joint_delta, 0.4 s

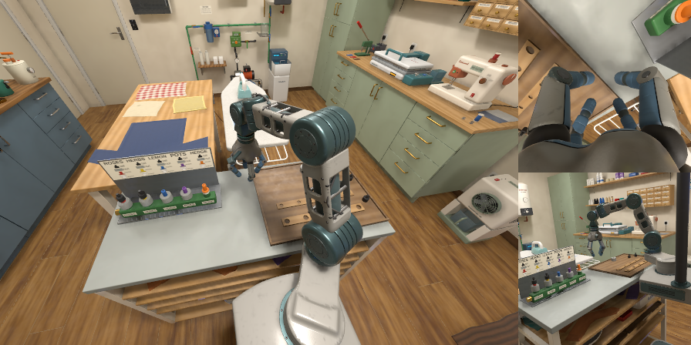R joints 32 -55 16 95 0 69 20, 555 66 156, 0 0 -100, 100 6 0, 53, tips 0 -36 158, 36 0 158, 0 36 157, -36 0 157. Torso joints 591. Base. Head -13 46. Camera 18 144 705, 68 -16 -72, -23 -97 0

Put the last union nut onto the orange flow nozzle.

R572553535487500479282499t500500500i500500500m500500500r499500500 B500500500
